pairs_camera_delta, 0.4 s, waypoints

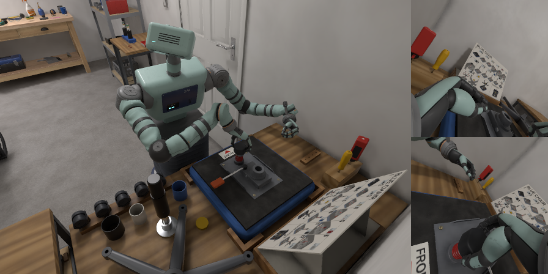R 160 46 990, 3 76 65, 92 23 -32, 54, tips 13 5 105, 20 70 106, 4 71 105. L 371 -14 1023, -77 48 -41, -63 -48 61, 0, tips 12 -35 104, 18 -42 105, 4 -41 105. Base. Camera 839, -3 -77 -64

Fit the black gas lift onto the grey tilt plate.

R: position x=+0 y=+0 z=+0 rotation rx=-0.2 ry=-0.2 rz=-0.2 grip=+16 thumb thumb_x=-1 thumb_y=-7 thumb_z=+0 index index_x=-2 index_y=+11 index_z=+0 middle middle_x=+0 middle_y=+10 middle_z=+0 | L: position x=+0 y=+0 z=+0 rotation rx=+0.2 ry=-0.1 rz=+0.2 thumb thumb_x=+1 thumb_y=-2 thumb_z=-1 index index_x=-1 index_y=+2 index_z=-1 middle middle_x=-1 middle_y=+1 middle_z=+0 | base forward=+0 left=+0 turn_left=+0.0
